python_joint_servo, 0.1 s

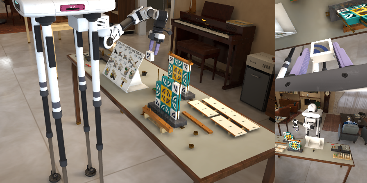R joints -22 109 70 121 51 93 -105, 460 -260 347, -21 1 -98, 0 -100 -1, 53. Torso joints 682. Base. Camera -477 -1719 883, 45 79 -43, 87 -49 2
arm.servo_j([-0.376, 1.911, 1.228, 2.112, 0.893, 1.622, -1.837])
arm.gripper.move(0.053)
torso.move(0.682)
base.move(0.000, 0.000, 0.000)

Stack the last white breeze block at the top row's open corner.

arm.servo_j([-0.378, 1.911, 1.227, 2.113, 0.892, 1.623, -1.837])
arm.gripper.move(0.043)
base.move(0.000, -0.035, 0.000)
